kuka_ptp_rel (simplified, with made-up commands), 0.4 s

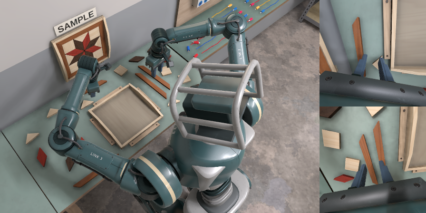R joints 119 39 -114 104 -69 81 -127, 444 -164 77, 0 0 -100, -10 100 0, 33. L joints 92 27 -84 81 -96 92 -55, 558 121 58, 16 -1 -99, -93 32 -15, 31. Torso joints 253. Base. Camera -122 422 1051, 36 -40 -84, -67 -74 6

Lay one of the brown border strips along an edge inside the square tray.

R: PTP_REL {A1 -2.73, A2 1.54, A3 -1.76, A4 -0.17, A5 -2.89, A6 -2.31, A7 -2.46}
L: PTP_REL {A1 -1.27, A2 -6.80, A3 -0.56, A4 -12.02, A5 -2.58, A6 -3.16, A7 7.45}
